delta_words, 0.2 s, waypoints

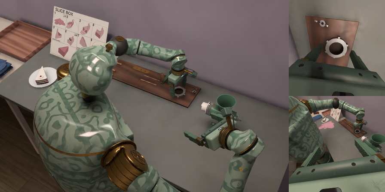R 111 873 678, -52 43 73, 81 -1 58, 110. L 66 1210 1185, -1 100 -1, -64 -1 -77, 88. Base. Camera 2119, -7 72 69, 100 9 0

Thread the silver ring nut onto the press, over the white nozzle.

R right 0 L down 14 tipaway 0 B500500500
